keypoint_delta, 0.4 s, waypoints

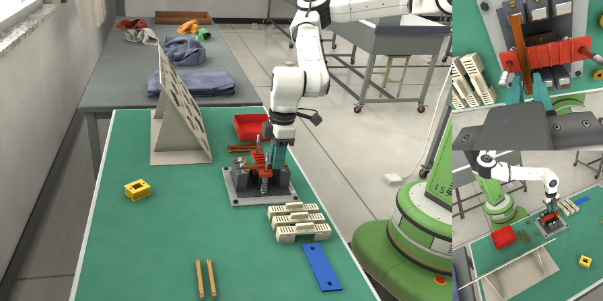R 160 541 909, 0 100 0, -15 0 99, 19. Base. Camera 639, 2 49 87, 100 -4 0

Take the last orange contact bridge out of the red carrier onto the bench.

R500504501497500519502500482
